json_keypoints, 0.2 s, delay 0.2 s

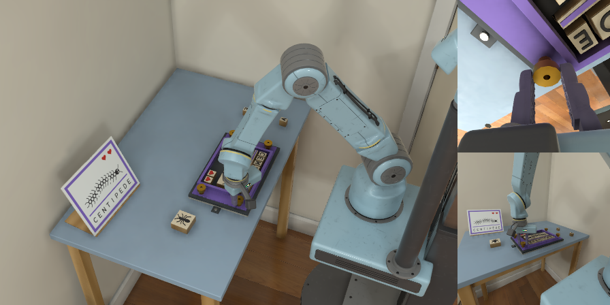R 425 162 49, 0 0 -100, -49 -87 0, 25. Base. Camera 35 1140 1331, 27 -64 -72, -92 -39 0
{"arm": {"points": [424.7, 162.8, 169.3, 435.9, 182.1, 49.2, 413.6, 142.7, 49.3]}, "base": [0.0, 0.0, 0.000]}

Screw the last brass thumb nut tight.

{"arm": {"points": [432.4, 151.8, 168.2, 442.4, 152.7, 48.2, 422.1, 150.5, 48.2]}, "base": [0.0, -0.1, 0.000]}
